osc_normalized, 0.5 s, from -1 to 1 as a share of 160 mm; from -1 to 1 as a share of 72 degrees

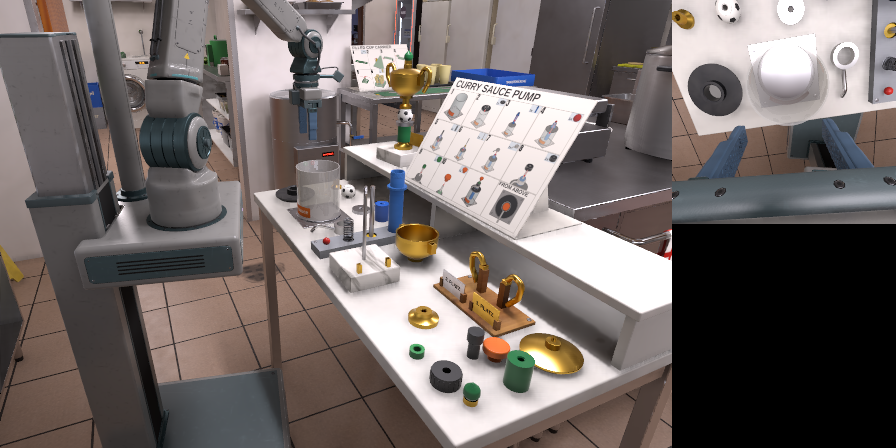R 360 286 247, 0 0 -100, 17 -99 0, 77. Base. Camera 211 -935 527, 17 90 -41, 98 -18 0

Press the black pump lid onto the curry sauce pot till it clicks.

[-0.083, 0.660, -0.342, -0.004, 0.000, 0.023, -0.40, 0.000, 0.000, 0.000]
